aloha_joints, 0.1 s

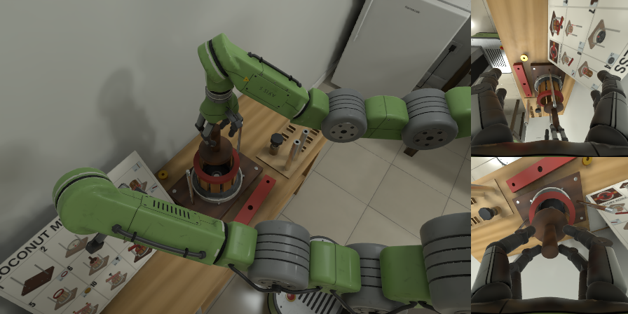R joints -29 54 15 49 109 161 66, 602 96 289, 1 0 -100, 30 95 0, 42, tips 18 -29 147, 18 29 146, -18 21 146, -18 -20 145. L joints 28 23 68 23 132 155 -86, 572 386 293, 10 -26 -96, 99 2 10, 126, tips 19 82 142, 18 -82 142, -18 -83 141, -18 82 142. Torso joints 733. Base. Camera 291 466 928, 30 -45 -84, -78 -62 5
[0.496, 0.404, 1.187, 0.409, 2.305, 2.698, -1.508, 1.00, 0.019, 0.082, 0.142, 0.018, -0.082, 0.142, -0.018, -0.083, 0.141, -0.018, 0.082, 0.142, -0.514, 0.936, 0.267, 0.854, 1.896, 2.802, 1.147, 0.33, 0.018, -0.029, 0.147, 0.018, 0.029, 0.146, -0.018, 0.021, 0.146, -0.018, -0.020, 0.145, 0.733, 0.000, 0.000, 0.000]

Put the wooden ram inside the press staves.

[0.495, 0.397, 1.205, 0.382, 2.337, 2.655, -1.471, 1.00, 0.019, 0.082, 0.142, 0.018, -0.083, 0.141, -0.018, -0.082, 0.142, -0.018, 0.082, 0.142, -0.548, 0.897, 0.271, 0.887, 1.889, 2.815, 1.171, 0.33, 0.018, -0.029, 0.147, 0.018, 0.029, 0.146, -0.018, 0.004, 0.140, -0.018, -0.003, 0.140, 0.736, 0.000, 0.000, 0.000]
